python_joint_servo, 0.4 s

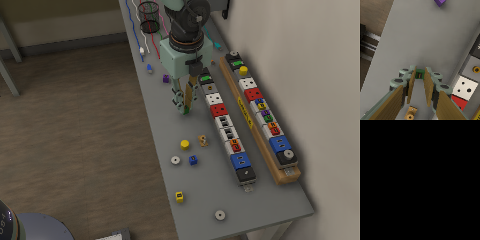R joints -15 36 110 -1 33 90, 722 188 50, 0 -1 -100, 96 28 0, 18. Torso joints 27. Base. Camera 532 -459 817, 16 60 -78, 97 -25 1
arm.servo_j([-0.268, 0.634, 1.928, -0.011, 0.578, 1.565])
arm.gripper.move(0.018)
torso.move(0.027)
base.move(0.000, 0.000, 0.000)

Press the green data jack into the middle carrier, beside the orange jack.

arm.servo_j([-0.170, 0.628, 1.833, -0.006, 0.679, 1.593])
arm.gripper.move(0.010)
